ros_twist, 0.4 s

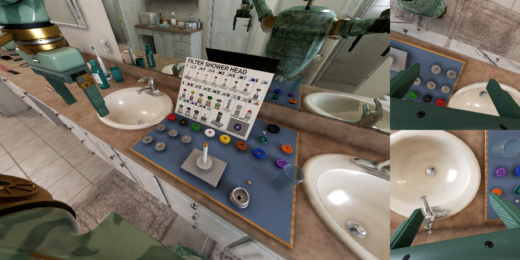R 520 -358 310, 0 0 -100, 0 100 0, 110. L 291 389 309, 0 0 -100, 0 100 0, 110. Base. Camera 156 34 493, 64 29 -71, 42 -91 0

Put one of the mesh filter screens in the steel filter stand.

right_twist: {linear: {x: -0.005, y: 0.022, z: -0.011}, angular: {x: 0.00, y: 0.05, z: 0.48}}
right_gripper: {position: 0.070}
left_twist: {linear: {x: 0.023, y: -0.018, z: -0.028}, angular: {x: 0.02, y: 0.06, z: -0.48}}
left_gripper: {position: 0.070}
cmd_vel: {linear: {x: -0.001, y: 0.000}, angular: {z: -0.002}}
